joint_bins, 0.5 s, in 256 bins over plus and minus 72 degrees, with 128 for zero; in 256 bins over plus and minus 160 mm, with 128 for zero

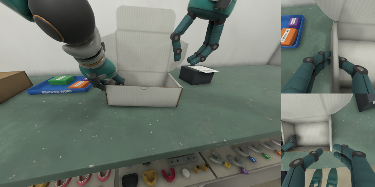R joints 114 63 -99 107 -75 60 -28, 479 -126 1019, 17 17 -97, 3 -98 -17, 26, tips 0 -22 146, 12 21 146, -12 21 147. L joints 108 46 -114 116 -134 63 23, 515 118 909, 63 6 -78, 2 -100 -5, 4, tips 0 23 145, 12 1 146, -12 1 146. Torso joints 482. Base. Head 0 30. Camera 198 1 1062, 87 0 -50, 0 -100 0

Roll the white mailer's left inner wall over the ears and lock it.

128 128 128 128 128 128 128 53 128 128 128 128 128 128 128 128 128 128 128 128 128 128 128 128 1 128 128 128 128 128 128 128 128 128 128 136 188 117 128 128
